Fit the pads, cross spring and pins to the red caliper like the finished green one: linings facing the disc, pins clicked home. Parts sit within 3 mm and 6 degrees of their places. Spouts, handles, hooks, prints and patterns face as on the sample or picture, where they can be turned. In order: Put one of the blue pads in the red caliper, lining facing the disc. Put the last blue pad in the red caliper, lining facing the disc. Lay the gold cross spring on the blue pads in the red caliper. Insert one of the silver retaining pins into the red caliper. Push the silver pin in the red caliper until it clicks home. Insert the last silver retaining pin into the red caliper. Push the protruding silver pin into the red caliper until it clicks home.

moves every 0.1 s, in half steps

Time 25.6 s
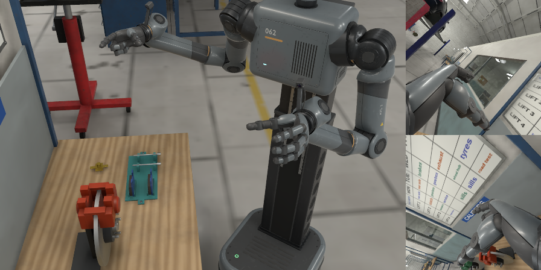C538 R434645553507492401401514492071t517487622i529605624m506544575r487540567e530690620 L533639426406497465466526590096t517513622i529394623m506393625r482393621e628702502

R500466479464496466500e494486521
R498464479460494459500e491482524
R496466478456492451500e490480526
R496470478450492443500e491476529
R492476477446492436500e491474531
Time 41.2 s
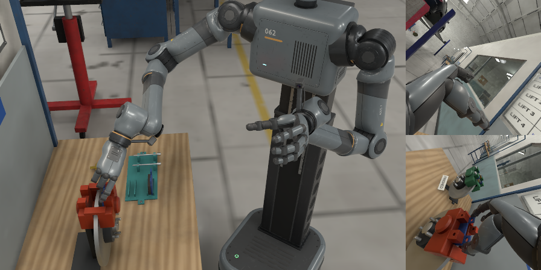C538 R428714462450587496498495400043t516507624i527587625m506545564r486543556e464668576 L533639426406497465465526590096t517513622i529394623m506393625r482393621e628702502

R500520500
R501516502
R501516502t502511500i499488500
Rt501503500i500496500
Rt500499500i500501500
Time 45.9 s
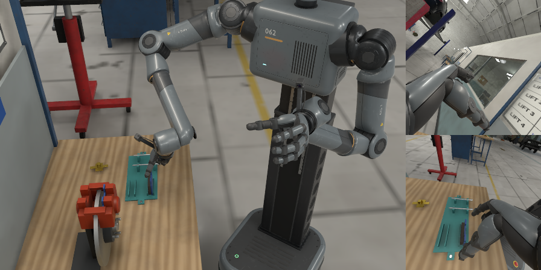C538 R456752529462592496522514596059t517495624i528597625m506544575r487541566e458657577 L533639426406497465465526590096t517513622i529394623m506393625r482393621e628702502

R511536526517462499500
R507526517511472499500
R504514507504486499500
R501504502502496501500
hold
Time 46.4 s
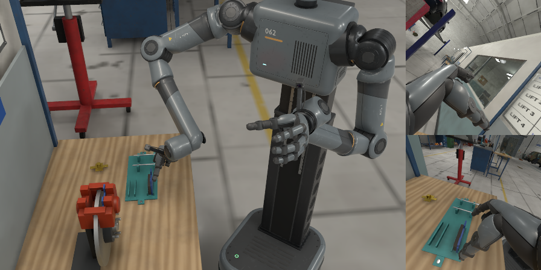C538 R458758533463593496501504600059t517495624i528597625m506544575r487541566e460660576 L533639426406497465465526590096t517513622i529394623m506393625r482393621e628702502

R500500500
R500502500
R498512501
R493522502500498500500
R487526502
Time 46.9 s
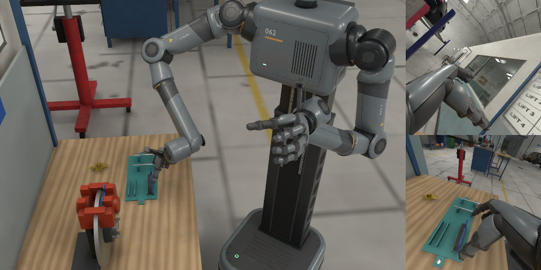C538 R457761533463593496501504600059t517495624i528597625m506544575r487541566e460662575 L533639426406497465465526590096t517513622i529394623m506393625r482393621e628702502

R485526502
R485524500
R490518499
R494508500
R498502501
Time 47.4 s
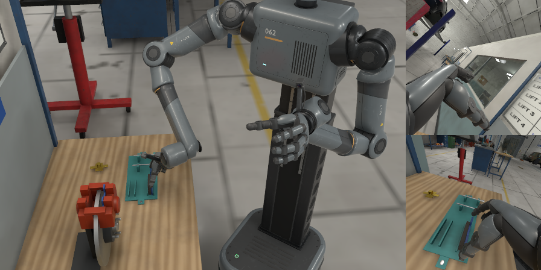C538 R454766533463593496500504600059t517495624i528597625m506544575r487541566e461664574 L533639426406497465465526590096t517513622i529394623m506393625r482393621e628702502

hold
Rt500501500i500498500
Rt500503500i499496500
hold
Rt500503500i500496500
Ri500496500
Rt500502500i500496500
Ri500496500
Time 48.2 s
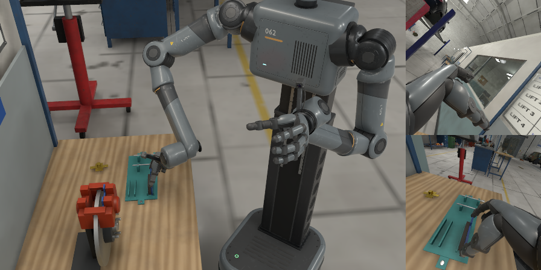C538 R454766533463593496500504600050t517500624i527589625m506544575r487541566e461664574 L533639426406497465465526590096t517513622i529394623m506393625r482393621e628702502

Rt500502499i500496500
Ri500496500
Rt500503500i500496500
Rt500505500i500496500
Rt500501500i500499500
Rt500506500i500495500m500500499r500500499
Rt500510501i499491500m500500497r500500497
Rt500512500i499488499
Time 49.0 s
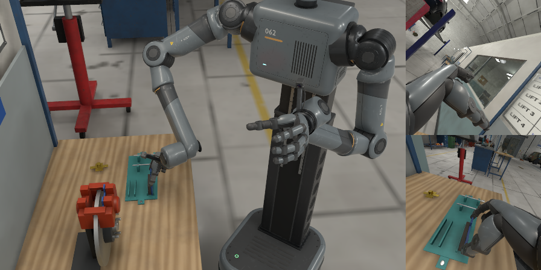C538 R454766533463593496500504600044t516503624i527585625m506544573r487541564e461664574 L533639426406497465465526590096t517513622i529394623m506393625r482393621e628702502

Rm500500497r500500497
Rt501512500i499488499m500500497r500500497
Rt502512500m500500497
Rm500500497r500500497
R500496500t503515500i499487499m500500497
R501480498t503516500i499485499m500500497r500501497
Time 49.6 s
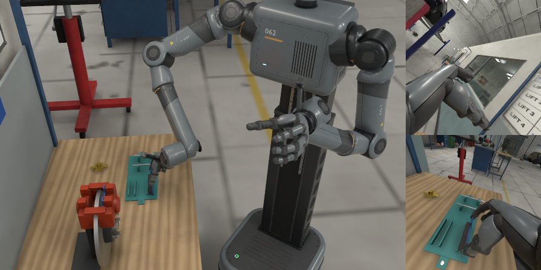C538 R454766533463593496500504600044t516504623i527584625m506544568r487541560e461664574 L533639426406497465465526590096t517513622i529394623m506393625r482393621e628702502

R501460498m500500497
R502442499r500501498
R502430501i499484498m500501498
R499424498498504499500
R496426493496512499500
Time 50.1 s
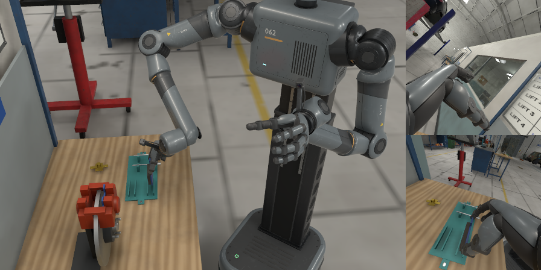C538 R454751533463593496501505600044t516504623i527584625m506545564r487542557e457655579 L533639426406497465465526590096t517513622i529394623m506393625r482393621e628702502

R491434481490526497500
R487440469484540497500
R484448464483548495500e492470500
R482452463481550494500e492472498
R482454463481550494500
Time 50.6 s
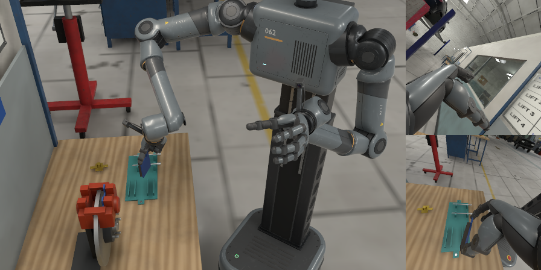C538 R451737526465594496532516593044t516504623i527584625m506545564r487542557e455647580 L533639426406497465465526590096t517513622i529394623m506393625r482393621e628702502

R483456466483548495500
R483454466483548495500
R484454464483548495500
R482454463483550495500
R482456463483550495500
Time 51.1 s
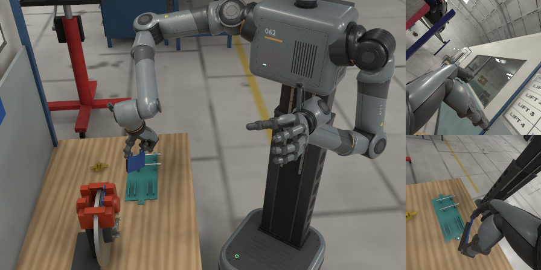C538 R446725516468595497571526565044t516504623i527584625m506545564r487542557e454642580 L533639426406497465465526590096t517513622i529394623m506393625r482393621e628702502

R483456466485550495500
R483454466485550495500
R484454464484548497500
R484454464482550497500
R484456464485550495500
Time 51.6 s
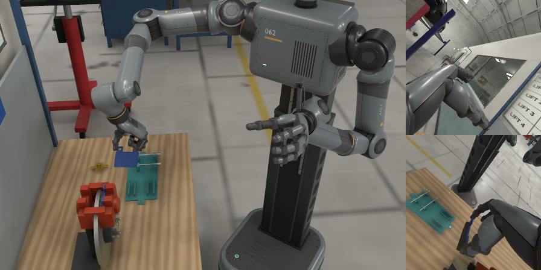C538 R441711505471596497595529515044t517504623i527584625m506545564r487542557e454639582 L533639426406497465466526590096t517513622i529394623m506393625r482393621e628702502

R482458463485550495500
R483462461485550495500e499486504
R481466461485550495500e499486504
R481468459487550496500e499490502
R481470459487550496500
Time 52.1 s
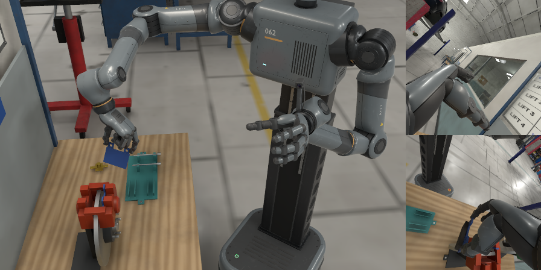C538 R435702494475597498591523466044t517504623i527584625m506545564r487542557e453636582 L533639426406497465465526590096t517513622i529394623m506393625r482393621e628702502

R480474456487550496500
R478480456487550496500
R479482454487552496500
R479484452488552498500
R477488451488550498500
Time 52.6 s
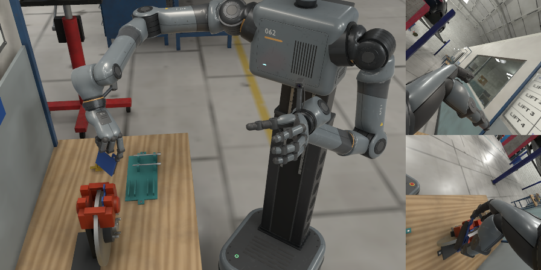C538 R430697483478598498568514428044t517503623i527584625m506545564r487542557e453636581 L533639426406497465466526590096t517513622i529394623m506393625r482393621e628702502

R478492449489550497500
R478496449489550497500
R476498449489552497500e500504481
R474500448488552498500e498506472
R476500449490550499500e501512471
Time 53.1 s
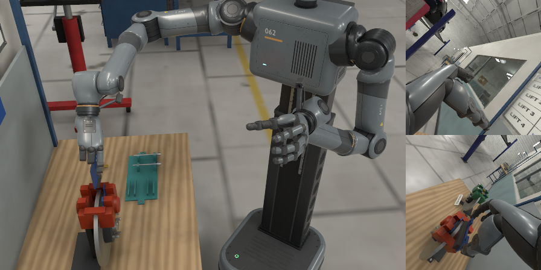C538 R423696467482598498522503402044t517503623i527584625m506545564r487542557e453639575 L533639426406497465465526590096t517513622i529394623m506393625r482393621e628702502

R482502457492542498500e502512473
R487500467494530500500
R495500484496516501500
hold
hold
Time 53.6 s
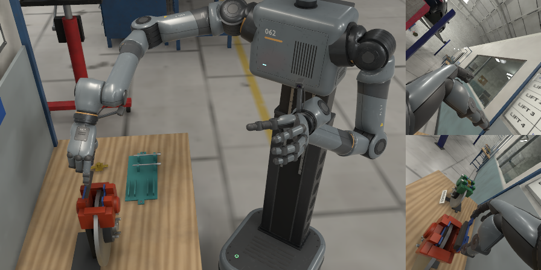C538 R420697460483599498498498400044t517503623i527584625m506545564r487542557e454641570 L533639425406497465465526590096t517513622i529394623m506393625r482393621e628702502

hold
hold
R500498500
R504504499
R515512500500498500500
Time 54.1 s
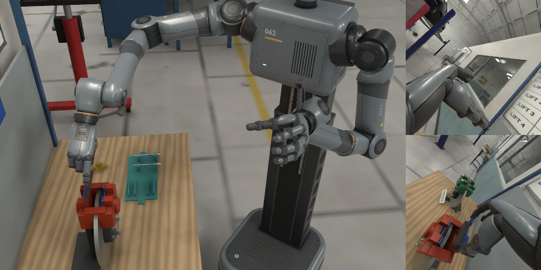C538 R420697460483599498498498400044t517503623i527584625m506545564r487542557e454641571 L533639426406497465466526590096t517513622i529394623m506393625r482393621e628702502

R513520500
R496520499500498500500
R484514497
R480506496
R484500499
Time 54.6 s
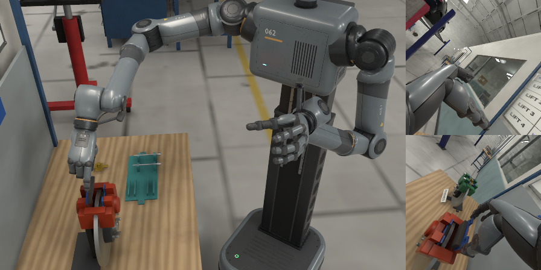C538 R418702460483599498500498400044t517503623i527584625m506545564r487542557e454643569 L533639426406497465465526590096t517513622i529394623m506393625r482393621e628702502

hold
hold
R502496501
hold
R498500499
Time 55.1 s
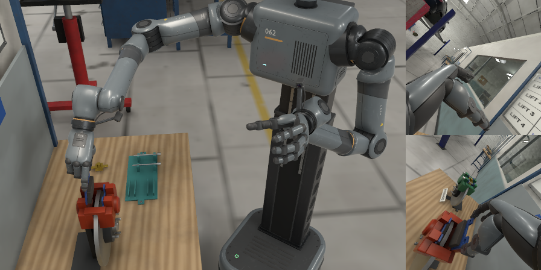C538 R417702460483599498500498400044t517503623i527584625m506545564r487542557e454643568 L533639426406497465465526590096t517513622i529394623m506393625r482393621e628702502

R494502498
R494504500
R494506500
R496508501
R498508499
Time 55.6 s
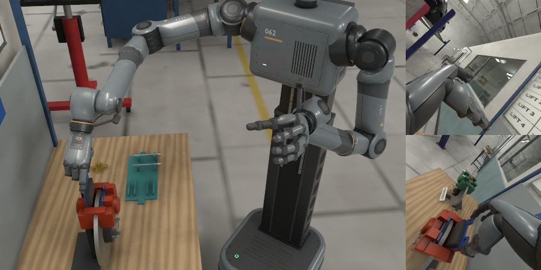C538 R416703459483599498500498400044t517503623i527584625m506545564r487542557e454644567 L533639426406497465465526590096t517513622i529394623m506393625r482393621e628702502

R500508500
R500508500
R500510500
R502510501
R501506502
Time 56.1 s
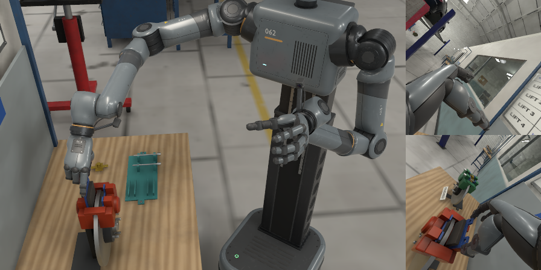C538 R416706459483599498500498400044t517503623i527584625m506545564r487542557e455646567 L533639426406497465465526590096t517513622i529394623m506393625r482393621e628702502

hold
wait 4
R500496500
hold
hold
R504508501
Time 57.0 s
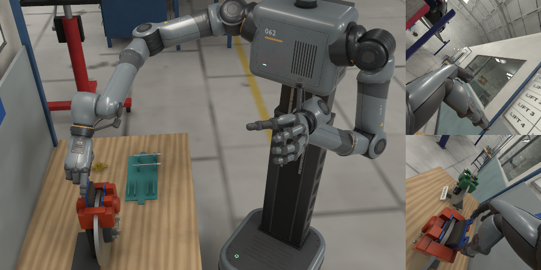C538 R416707459483599498500498400044t517503623i527584625m506545564r487542557e455646567 L533639426406497465465526590096t517513622i529394623m506393625r482393621e628702502

R504522501
R504532501
R502532501
R502528501
R501520502
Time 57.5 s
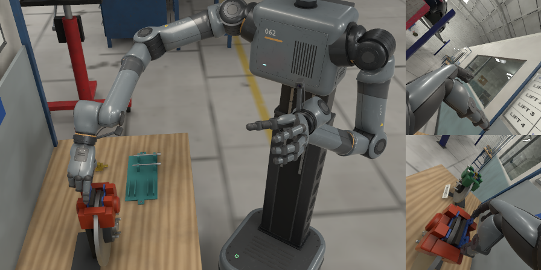C538 R416715459483599498500498400044t517503623i527584625m506545564r487542557e456649566 L533639426406497465466526590096t517513622i529394623m506393625r482393621e628702502

R499514502
R500514500t500513500i499489499r500501500
R500510500t500504500i500496500
Rt500499500i500501500r500499500
Rt500499500i500501500r500499500
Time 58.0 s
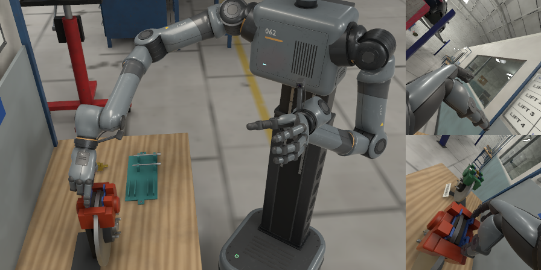C538 R416718459483599498500498400046t517502623i527585625m506545564r486542557e456651565 L533639426406497465465526590096t517513622i529394623m506393625r482393621e628702502

Rt500498500i500502500
Rt500498500i500502500
Rt501495500i501507500m500500502r500500502
Rt500492500i501511500m500499505r500499505
Rt500495500m500500506r500498506
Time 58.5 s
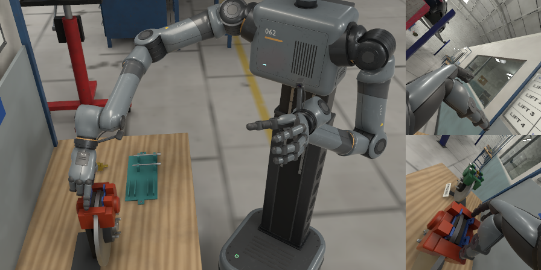C538 R416718460483599498500498400059t517494623i528595625m506544567r487541560e456651565 L533639426406497465465526590096t517513622i529394623m506393625r482393621e628702502

Rt500499500m500500506r500499506
R500496500m500500506r500500504
R502482501r500500503
R501464502t500504500i500497500m500500503r500500502
R500448508500502500500t500509500i499491500
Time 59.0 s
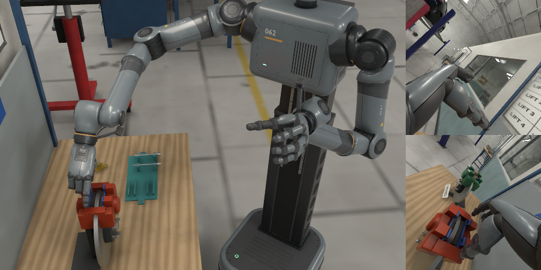C538 R417713460483599498500498400056t517497624i528595625m506544575r487540566e456649566 L533639426406497465466526590096t517513622i529394623m506393625r482393621e628702502

R499440518501508498500t500513500i499488500
R492456548502520499500t500512500i499488500e491468550
R484478581504532499500t500512500i499488500e493466571
R481494597504538499500t500512500i499488500
R480502600504540499500t500510500i499488500
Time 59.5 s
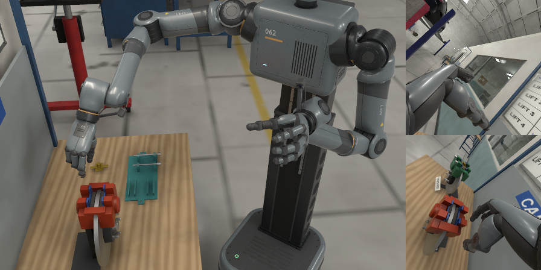C538 R413705478484599505475501403027t517516624i526575625m506544575r487540567e454641581 L533639426406497465466526590096t517513622i529394623m506393625r482393621e628702502

R480514599504542499500t500508500i500495500
R482528595506542502500t500507500i500495500
R481544588508542502500t500500499i500495499
R481554582505542504500t500499500i500498500
R482562580505542504500t499500500i500499500
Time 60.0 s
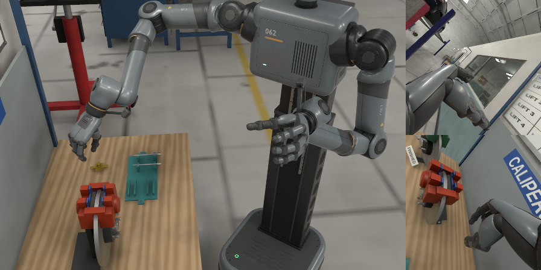C538 R408714501486598515442504418018t517522623i525568625m506544575r487540567e457638596 L533639426406497465466526590096t517513622i529394623m506393625r482393621e628702502

R485564577506540506500t500507499i499494499m500500499r500500499
R485566577506540506500t500501500i500499500m500499500r500500501
R485568577506540506500t501502500i500498500r500500501
R484568574506540508500t500499501i500503501m500500501
R483566576507538511500
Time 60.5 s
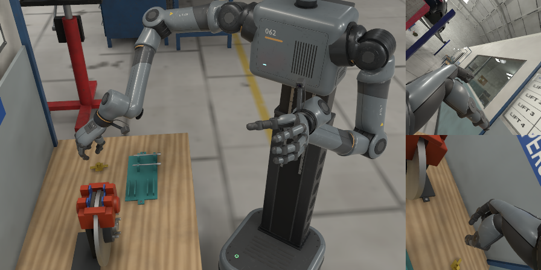C538 R403733524488596526414503449014t517524624i525567625m506543575r487540567e460645601 L533639426406497465466526590096t517513622i529394623m506393625r482393621e628702502

R485566577507538511500r500500499
R485568577507538511500i500501500e509538497
R484568574507538511500e512538495
R484566574507538512500e513544491
R485568575507538512500e516548488
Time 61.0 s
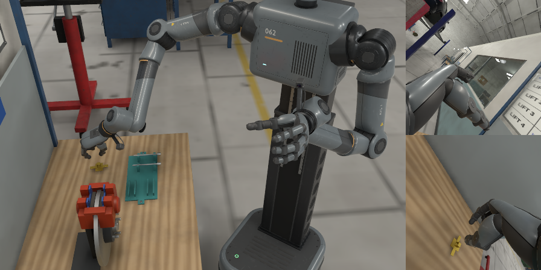C538 R399752546490593536401496483015t517524624i525568625m506544575r487540566e463656601 L533639426406497465466526590096t517513622i529394623m506393625r482393621e628702502

R485568575506538514500e518554482
R486566565508534515500e518554474
R490564553507530512500
R491546535505520510500
R495528522504512507500
